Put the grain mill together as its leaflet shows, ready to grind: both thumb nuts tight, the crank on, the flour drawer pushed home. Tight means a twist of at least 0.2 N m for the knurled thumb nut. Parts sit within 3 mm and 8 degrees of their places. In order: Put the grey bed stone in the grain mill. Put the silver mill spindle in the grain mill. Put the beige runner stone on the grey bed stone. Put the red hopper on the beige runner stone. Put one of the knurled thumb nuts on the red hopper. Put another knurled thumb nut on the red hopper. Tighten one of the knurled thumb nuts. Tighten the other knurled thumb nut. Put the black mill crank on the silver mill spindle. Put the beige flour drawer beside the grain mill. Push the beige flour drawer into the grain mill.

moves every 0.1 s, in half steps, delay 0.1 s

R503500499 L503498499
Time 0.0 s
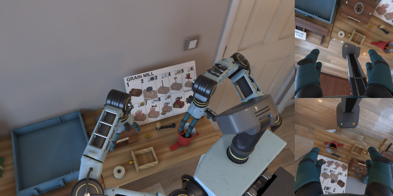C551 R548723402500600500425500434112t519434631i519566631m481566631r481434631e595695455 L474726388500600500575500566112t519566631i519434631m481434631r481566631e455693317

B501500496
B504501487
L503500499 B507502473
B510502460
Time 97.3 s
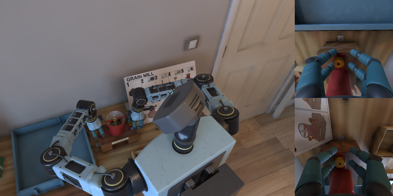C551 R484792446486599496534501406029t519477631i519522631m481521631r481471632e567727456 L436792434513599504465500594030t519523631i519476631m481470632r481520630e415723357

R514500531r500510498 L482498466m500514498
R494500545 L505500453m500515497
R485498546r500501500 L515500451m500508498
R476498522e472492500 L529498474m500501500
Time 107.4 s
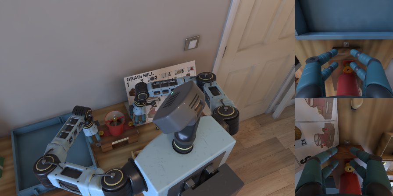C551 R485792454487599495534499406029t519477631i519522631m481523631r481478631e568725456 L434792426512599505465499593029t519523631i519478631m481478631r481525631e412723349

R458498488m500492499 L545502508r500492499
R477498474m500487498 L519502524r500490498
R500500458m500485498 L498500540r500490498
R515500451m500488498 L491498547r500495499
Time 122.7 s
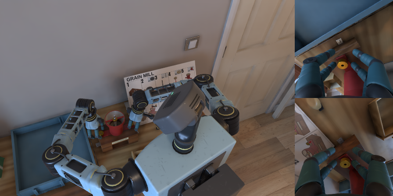C551 R484793446486599504474500404039t519472631i519528631m481526631r481474631e566727455 L436792433514599498513500599040t519528631i519472631m481473631r481526631e417724360

hold
Rt500501500i500498500 Lt500499500i500501500
Lt500499500
Li500501500
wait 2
R503500501500486500500t500502500i500497500m500497500r500503500 L502498496500488500500t500497499i500504499m500504499r500497499
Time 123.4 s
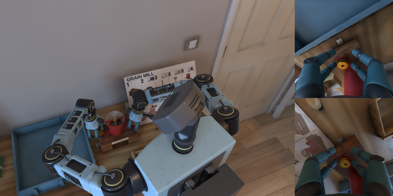C551 R484793446486599504474500404036t519474631i519526631m481526631r481474631e566727455 L436793433514599498513500599037t519526631i519473631m481474631r481526631e417724360

R502498503500468500500t500509498i500488497m500487497r500513497 L503498493500474500500t500492498i500511498m500511498r500490498
R502498508500448500500t500504499i500495499m500495499r500505499 L504500491501458502500t500497499i500504499m500505499r500496499e492496486
R502498511500438500500t500499501i500502501m500501501r500498501 L505500488501446502500t500501501i500499501m500499501r500502501
R503498512500440500500t500496501m500503501 L505498488500438500500m500497501
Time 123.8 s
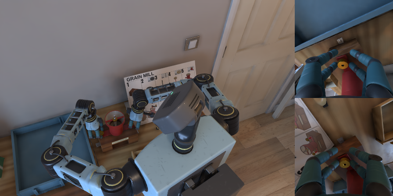C551 R484793447486599502490500400023t519480630i519519629m481522630r481481629e566727456 L436793432514599500499500600025t519521630i519480630m481478630r481520630e416724358

R503500510500450500500t500497501m500503501 L506498490499438498500
R503500505500468500500 L504498491500446500500t500501500
Rt500506500i500494500m500494500r500506500 L504498491500458500500t500493500i500506500m500506500r500494500
Rt500504499i500496499m500495499r500505499 L502498492500474500500t500496499i500505499m500505499r500496499
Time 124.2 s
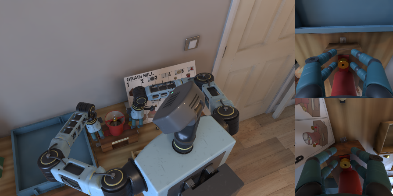C551 R484793449487599497522500402032t519476631i519524631m481525631r481476631e567726456 L437793431512599505463500593032t519524631i519476631m481476631r481524631e414724354

Rt500513496i500480493m500480493r500520493 Lt500486495i500520493m500520493r500480493
Rt500505500i500495500m500500499r500505500 Lt500495500i500505500m500505500r500496500
Rt500502501m500501500r500498501 Li500502501m500498501r500502501
Rt500500502i500501503 Lt500500502i500498503r500503501
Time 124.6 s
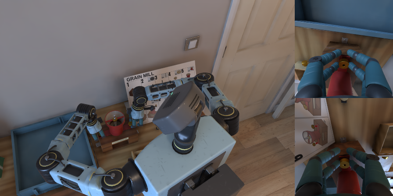C551 R484793449487599497524500403010t519486629i519512628m481520630r481483630e567726456 L437792430512599507452500588008t519513629i519489628m481482630r481518630e414724353

Rt500503499i500495499m500491498r500508498 Lt500495498i500509497m500513496r500488496
Rt500516493i500477488m500473489r500526488 Lt500483491i500526485m500531485r500470486
Rt500525486i500464475m500459476r500539475 Lt500475484i500537472m500543472r500458473
Rt500523485i500467474m500457471r500541470 Lt500481488i500529478r500460474
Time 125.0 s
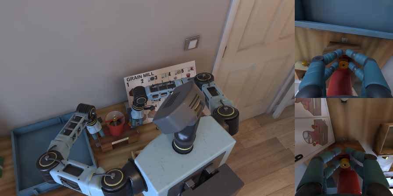C551 R484793449487599497524500403002t519490629i519508628m481520631r481484630e567726456 L437792430512599507452500588000t519508628i519495627m481482631r481518630e414724353

Rt500516490i500476482m500460476r500537475 Lt500488493i500520487m500535480r500467481
Rt500510494i500484489m500468483r500530483 Lt500494497i500512493m500527487r500475488
Rt500503498i500493495m500476490r500522490 Lt500501500i500503498m500518492r500484493
Rt500497501i500502500m500485495r500513495 Lt500506502i500493502m500508497r500493498
Rt500491503i500511504m500495499r500503499 Lt500509503i500488504m500503499r500498499
Rt500491503i500512504m500497499r500502499 Li500490504m500504499
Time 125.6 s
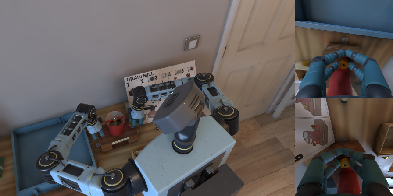C551 R484793449487599497524500403000t519491628i519504626m481520631r481484630e567726456 L437792430512599506452500588000t519511628i519494626m481481631r481518630e414724353

Rt500498500i500502500m500489496r500510496 Lt500493497i500509495m500521491r500481492
Rt500514493i500481489m500471486r500527486 Lt500479489i500529481m500536479r500465480
Rt500526485i500465475m500458473r500540472 Lt500474484i500536472m500543469r500458471
Rt500522487m500457471r500540471 Lt500484490i500523482m500540474r500461475
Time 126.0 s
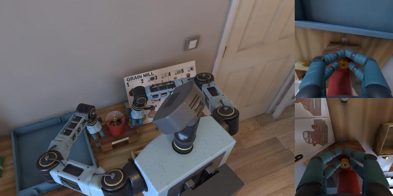C551 R484793449487599497524500403000t519492626i519503624m481520630r481485630e567726456 L437793430512599506452500588000t519508626i519498624m481482630r481517630e414724353

Rt500515491i500479484m500460475r500537475 Lt500490495i500515490m500533482r500468483
Rt500510495i500487491m500467482r500530482 L502498499t500497498i500507496m500525488r500477489
Rt500503499i500495497m500475489r500523489 Lt500503502i500498501m500516494r500486495
Rt500497501i500503501m500484494r500514494 Lt500509504i500489505m500506499r500495499
Rt500491504i500512505m500494499r500504499 Lt500509504i500486505m500503499r500498500
Rt500490504i500514506m500497500r500502500 Lt500502501i500497502m500512496r500490497
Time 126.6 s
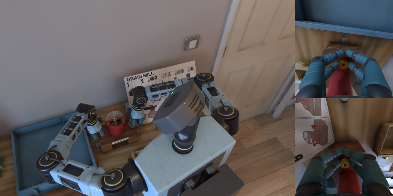C551 R484793449487599497524500403000t519490627i519504624m481520630r481484630e567726456 L437792430512599507452500588005t519514629i519493627m481481631r481518631e414724353

Rt500498501i500504502m500489497r500510497 Lt500485493i500519489m500529485r500472486
Rt500514493i500481489m500471486r500527486 Lt500474484i500535474m500542471r500459472
Rt500526485i500465475m500457473r500540472 Lt500477486i500531476m500543470r500458471
Rt500523486i500469476m500457471r500541470 Lt500485491i500521484m500540474r500462475
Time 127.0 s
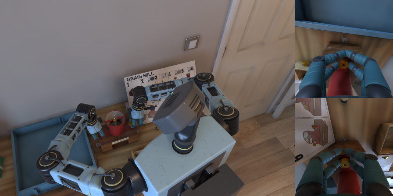C551 R484793449487599497524500403000t519491626i519504624m481520631r481485630e567726456 L437793430512599507452500588000t519508626i519498623m481482630r481517630e414724353

Rt500515492i500479485m500460475r500538475 Lt500491495i500513491m500533481r500469482
Rt500509496i500487492m500467482r500531482 Lt500497499i500505497m500525489r500477489
Rt500503499i500495498m500475489r500523489 Lt500503502i500497502m500516494r500486495
Rt500497502i500504502m500484494r500514494 Lt500509504i500488505m500506498r500495499
Rt500491503i500513505m500494498r500504498 Lt500510504i500486506m500504499r500498500
Rt500490504i500514505m500497499r500502499 Lt500502500i500496501m500512496r500490496
Rt500498501i500504502m500489497r500510497 Lt500485493i500519490m500529486r500472486
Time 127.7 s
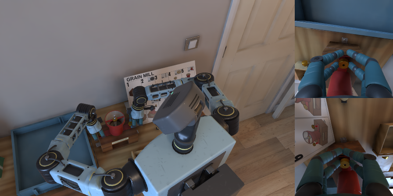C551 R484793449487599497524500403001t519489628i519506625m481520631r481484630e567726456 L437792430512599507452500588010t519516630i519490627m481481631r481518631e414724353

Rt500514493i500481489m500471486r500527486 Lt500473484i500535474m500542471r500459472
Rt500526485i500465475m500458473r500540472 Li500531477m500543470r500459471
Rt500523486i500469476m500457471r500540470 Lt500485491i500521484m500540473r500462474
Rt500514492i500480486m500460475r500537475 Lt500491495i500513491m500533481r500469482
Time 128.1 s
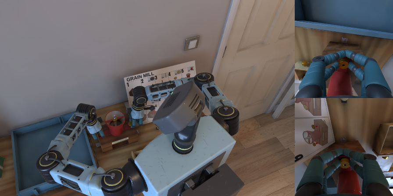C551 R484793449487599497524500403000t519492625i519502623m481520630r481485630e567726456 L437793430512599506452500588000t519508625i519498623m481483630r481517630e414724353

Rt500508496i500488493m500467483r500530483 Lt500497499i500505497m500525488r500477489
Rt500502499i500496498m500475489r500522489 Lt500504502i500497502m500516494r500486495
Rt500496502i500504502m500484494r500514494 Lt500510504i500488505m500506498r500496498
Rt500490504i500513506m500494499r500504499 Lt500510504i500486506m500503499r500498500
Rt500490504i500515506m500497499r500502500 Lt500502501i500496502m500512496r500490497
Rt500498501i500504502m500489497r500510497 Lt500485493i500519489m500529485r500472486
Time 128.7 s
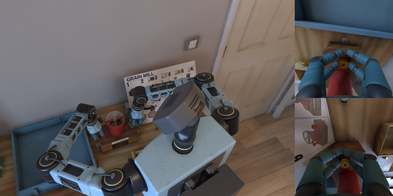C551 R484793449487599497524500403002t519488628i519506625m481520631r481484630e567726456 L437792430512599507452500588010t519516629i519490627m481481631r481518630e414724353

Rt500515493i500481489m500471486r500527486 Lt500473485i500535475m500542472r500459473
Rt500527485i500464475m500458473r500540472 Lt500477486i500531476m500543470r500458471
Rt500523486m500457471r500541470 Lt500485492i500521485m500540474r500461475
Rt500514492i500479486m500460475r500537475 Lt500491495i500513492m500533481r500469482
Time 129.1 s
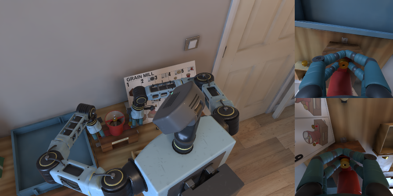C551 R484793449487599497524500403000t519492625i519502623m481520630r481485630e567726456 L437793430512599506452500588000t519508626i519499623m481482630r481517630e414724353

Rt500509496i500488492m500467482r500530482 Lt500497499i500505498m500525489r500477489
Rt500502499i500496498m500475489r500523489 Lt500503502i500496502m500516494r500486494
Rt500496502i500504502m500484494r500514494 Lt500509504i500488505m500506498r500496498
R502498499501506502500t500490504i500513506m500494499r500504499 L502498499500506500500t500510504i500486506m500504499r500498500
R502498492500534500500t500490504i500515506m500497499r500502499 L500498504500534500500t500502501i500496502m500512496r500490497
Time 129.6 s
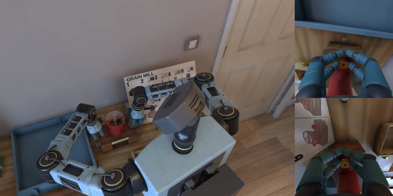C551 R484793449487599497524500403000t519490627i519504624m481520631r481484630e567726456 L437792430512599506453500588005t519514629i519492626m481481631r481518630e414724353

R503498486500568500500t500498501i500504502m500489497r500510497 L497500511500568500500t500486493i500519490m500529486r500472487
R501500483500592500500t500515493i500481489m500471486r500527486 L498500515500590500500t500473484i500535474m500542472r500459472
R499500482500594500500t500527485i500464475m500457473r500540472e488508496 L498498515500592500500t500477486i500532476m500543470r500458471
R496500489501566502500t500523486i500468476m500457471r500540471 L494498510501566502500t500485492i500521485m500539474r500464476
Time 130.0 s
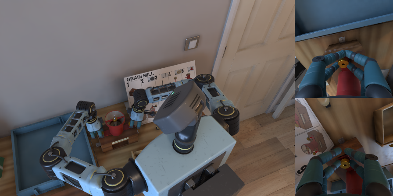C551 R485793447486599502483500402000t519491626i519504624m481520631r481486630e567727456 L438793432514599501492500600000t519508626i519498623m481483630r481514629e415724357

Rt500514492i500480486m500460475r500535476 Lt500491496i500513492m500532482r500473484
R488498500500510500500t500509495i500488492m500467482r500527483 Lt500497499i500505497m500524488r500482491
Rt500505497i500492495m500472486r500523487 Lt500501500i500500499m500516492r500490495
Rt500499500i500501499m500479491r500515492 Lt500506502i500494502m500510495r500496498
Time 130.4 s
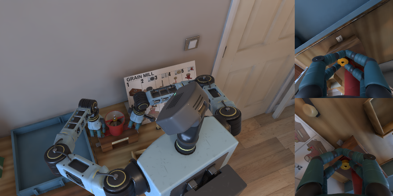C551 R485793445487599505462500407000t519492626i519502623m481519630r481488629e566728455 L439792433513599498514500599000t519509626i519498623m481486630r481509628e417724360

Rt500487504i500516505m500494498r500500499 Lt500515504i500482506m500498500r500507502
Rt500479506i500527508m500505501r500489502 Lt500520505i500474507m500490501r500515503
Rt500481505i500525507m500507501r500487502 Lt500515503m500489501r500516502
Rt500490502i500516504m500506501r500487502 Lt500507501m500492500r500513501
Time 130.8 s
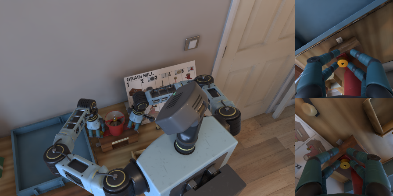C551 R484792445487599505462500407026t519477631i519519629m481523631r481482630e565728455 L437792433513599498513500599030t519525631i519479629m481478631r481519630e417723360

Rt500498500i500506501m500504500r500493501 Lt500501500i500495501r500506501
Rm500501500r500498500 L507496496500500500500t500499500i500499500m500499500r500501500
Rt500501500i500499500r500501500 Li500501500m500501500r500499500
Rt500501500 Lt500499500
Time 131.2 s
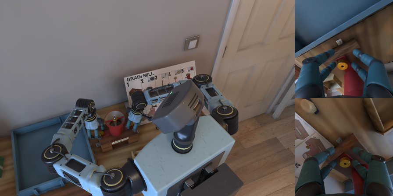C551 R483792446487599505462500407041t519471631i519528631m481527631r481473631e565728455 L436792433513599498513500599041t519528631i519471631m481473631r481527631e417723360

Rt500501500 Lt500499500
Rt500501500i500499500 Lt500499500i500501500
R502500499t500501500 Lt500499500i500501500
hold
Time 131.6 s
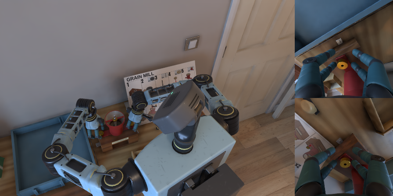C551 R483793446487599505462500407039t519472631i519528631m481527631r481474631e565728455 L436793433514599498513500599039t519527631i519472631m481474631r481527631e417723360

Rt500501500i500499501 Lt500499500i500502500
hold
Ri500499500
hold
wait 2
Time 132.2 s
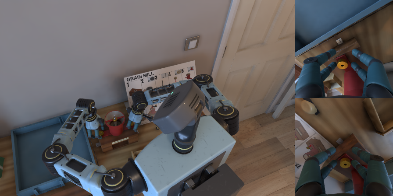C551 R484793446487599505462500407037t519473631i519526631m481527631r481474631e566728455 L437793433513599498513500599036t519526631i519474631m481474631r481527631e417723360

R503498501500488500500t500503499i500496499m500496499r500504499 L502498496500488500500t500497499i500503499m500503499r500496499
R502500503500474500500t500507498i500490498m500490497r500510497 L503498493500474500500t500492498i500511498m500511498r500488498
R501500506500458500500t500503499i500496499m500496499r500504499 L504500491500456500500t500496499i500505499m500505499r500495499
R502498508501446502500t500499501i500502501m500501501r500498501 L503500489500444500500t500493498i500511497m500512497r500489497
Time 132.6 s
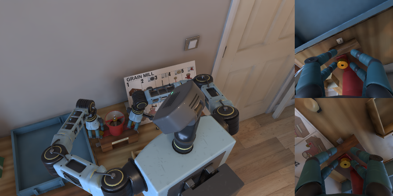C551 R484793446487599504471500404027t519478630i519521630m481523630r481479630e566727455 L437792433514599499503500600026t519522630i519479630m481478630r481521630e416723359

R503498510500438500500 L503500489500438500500t500504501i500495501m500497501r500505501
R503498512500438500500t500498501m500502501 L505498488500438500500i500494502
R503500510500446500500 L503498489500446500500m500494502r500508502
R501500506500458500500t500507500i500494500m500493500r500506500 L502498492500456500500t500495501i500504501m500504501r500496501
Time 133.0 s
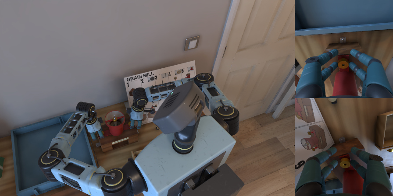C551 R484793448486599499508500400033t519475631i519524631m481525631r481476631e567726456 L437793431513599505466500594029t519524631i519478630m481477631r481522630e415724355

R502500503501474502500t500505499i500495499m500495499r500505499 L503498493500474500500t500497499i500504499m500505499r500496499
R502498499t500514495i500480493m500479493r500521493 L502500496500488500500t500487496i500520493m500521493r500479493
Rt500522490i500467483m500465482r500534482 Lt500495500i500504500m500506500r500495500
Rt500527485i500460473m500457471r500540472 Lt500498501i500502501m500499500r500502501
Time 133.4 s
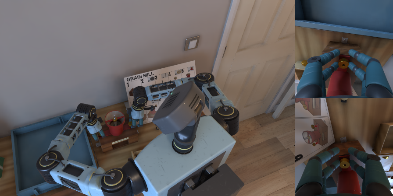C551 R484793449486599497524500403011t519486629i519513628m481520631r481484630e567726456 L437793430512599507452500588012t519516629i519487628m481481630r481518630e414724353

Rt500518489i500473480m500458471r500539473 L502498499t500500502i500498503r500503501
Rt500510495i500485490m500464479r500532480 Lt500498499i500503499m500509497r500493498
Rt500503498i500493496m500472486r500524487 Lt500485494i500522490m500527489r500474489
Rt500497501i500502501m500481492r500516493 Lt500476486i500535476m500541476r500461476
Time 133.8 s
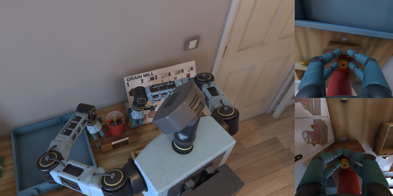C551 R484793449486599497524500403000t519492626i519502624m481519631r481484629e567726456 L437793430512599507452500588009t519514630i519488630m481481631r481518631e414724353

Rt500491503i500511504m500490497r500506498 Lt500476485i500534474m500544470r500458470
Rt500487504i500518506m500498499r500499500 Lt500484490i500524481m500541474r500461474
Rt500495502i500508503m500490497r500507498 Lt500490494i500516488m500533481r500468482
Rt500512495i500485492m500472487r500525488 Lt500496497i500508494m500525488r500476488
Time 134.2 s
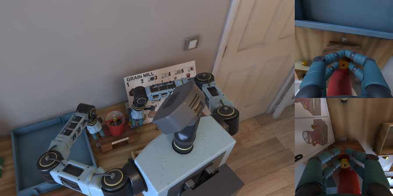C551 R484793449486599497523500403015t519482629i519514628m481521631r481483630e567726456 L437793430512599507452500588000t519507627i519497626m481482631r481517630e414724353

Rt500525487i500466478m500458473r500538475 Lt500502501i500499500m500516494r500485494
Rt500522487i500468478m500457471r500539473 Lt500509503i500489504m500506498r500495498
Rt500512494i500482488m500460475r500535477 Lt500509503i500488504m500505499r500497499
Rt500505497i500491494m500468482r500528484 Lt500502501i500497501m500513496r500489497
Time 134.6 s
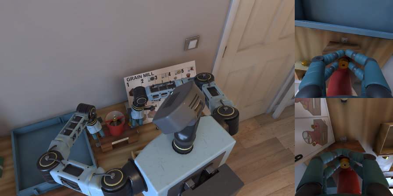C551 R484793449486599497523500403000t519492625i519502623m481519631r481485630e567726456 L437792430512599507452500588004t519513629i519492627m481481631r481518631e414724353

Rt500499500i500499499m500476489r500520490 Lt500486493i500519489m500530485r500471486
Rt500493502i500508503m500485494r500511495 Lt500474485i500535475m500543471r500458472
Rt500488504i500517506m500495498r500501499 Lt500478486m500544469r500458470
Rt500488505i500518507m500498499r500499500 Lt500485491i500522484m500541473r500461474
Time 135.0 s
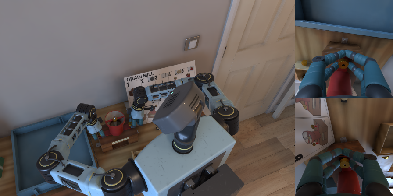C551 R484793449486599497523500403001t519488626i519505624m481520631r481484630e567726456 L437793430512599507452500588000t519508626i519498624m481482631r481516631e414724353

Rt500503499i500497499m500480492r500516493 Lt500491495i500514491m500534481r500468481
Rt500520491i500474485m500464480r500532482 Lt500497498i500506496m500526487r500476488
Rt500527485i500464475m500457471r500539473 Lt500503502i500497501m500517494r500485494
Rt500518490i500474482m500458472r500538474 Lt500509504i500488505m500507498r500495498
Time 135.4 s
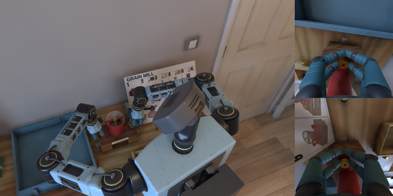C551 R484793449486599497523500403000t519492625i519503623m481519630r481485629e567726456 L437792430512599507452500588000t519509626i519498624m481482631r481517631e414724353

Rt500511494i500484489m500461475r500535477 Lt500510504i500486505m500505499r500497499
Rt500505498i500492496m500468483r500528484 Lt500502501i500496502m500513496r500489496
Rt500499501i500500501m500476489r500520490 Lt500485493i500519490m500530485r500471486
Rt500493503i500508504m500485495r500511496 Lt500473485i500535475m500543471r500458472
